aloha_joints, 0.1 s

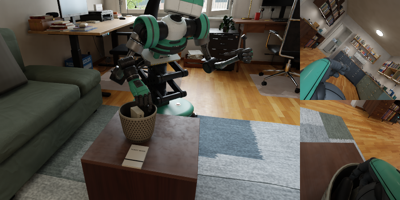R joints 21 32 34 119 50 -86 -5, 522 -427 611, 2 11 -99, 100 -1 2, 35, tips 15 12 125, 16 80 125, 7 44 67, -10 42 59, -21 40 54. L joints 41 17 -4 112 98 -48 20, 601 54 811, -9 -99 5, -96 8 -28, 96, tips 15 12 123, 21 -106 124, 4 -106 125, -13 -107 122, -28 -104 102. Torso joints 11. Camera 1265 -852 1071, -77 46 -45, 52 85 -1
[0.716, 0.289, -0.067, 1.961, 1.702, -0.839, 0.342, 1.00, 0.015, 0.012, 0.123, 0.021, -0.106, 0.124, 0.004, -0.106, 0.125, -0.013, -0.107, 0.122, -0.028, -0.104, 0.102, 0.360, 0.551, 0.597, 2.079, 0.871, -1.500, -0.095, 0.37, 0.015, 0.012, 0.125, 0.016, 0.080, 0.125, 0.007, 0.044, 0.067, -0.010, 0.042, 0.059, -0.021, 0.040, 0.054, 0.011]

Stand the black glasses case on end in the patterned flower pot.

[0.715, 0.289, -0.066, 1.961, 1.703, -0.840, 0.341, 1.00, 0.015, 0.012, 0.123, 0.021, -0.106, 0.124, 0.004, -0.106, 0.125, -0.013, -0.107, 0.122, -0.028, -0.104, 0.102, 0.362, 0.554, 0.600, 2.083, 0.874, -1.506, -0.091, 0.21, 0.015, 0.017, 0.125, 0.015, 0.074, 0.125, 0.007, 0.044, 0.067, -0.010, 0.041, 0.059, -0.020, 0.040, 0.055, 0.011]
